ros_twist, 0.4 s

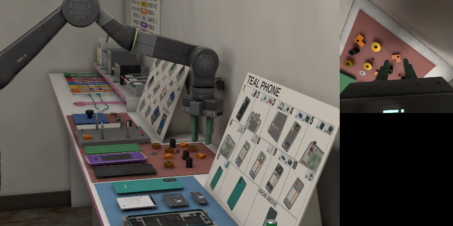R 728 -208 56, 0 0 -100, 64 -77 0, 35. Base. Camera 206 -1673 498, 27 93 -23, 96 -28 1

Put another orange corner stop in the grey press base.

twist: {linear: {x: 0.000, y: 0.000, z: -0.070}, angular: {x: 0.00, y: 0.00, z: 0.00}}
gripper: {position: 0.035}
cmd_vel: {linear: {x: 0.000, y: 0.000}, angular: {z: 0.000}}
